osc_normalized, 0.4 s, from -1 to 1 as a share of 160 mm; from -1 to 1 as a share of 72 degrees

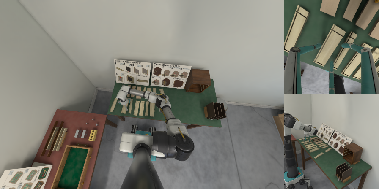R 371 230 31, 0 0 -100, -8 -100 0, 82, tips 0 -48 200, 41 24 200, -41 24 200. Base. Camera 36 5 1180, 39 5 -92, 12 -99 0

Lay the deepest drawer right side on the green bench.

[0.002, 0.001, -0.017, 0.000, 0.000, 0.000, 0.06, 0.000, 0.000, 0.000, 0.000, 0.000, 0.000, 0.000, 0.000, 0.000, 0.000, 0.000, 0.000]
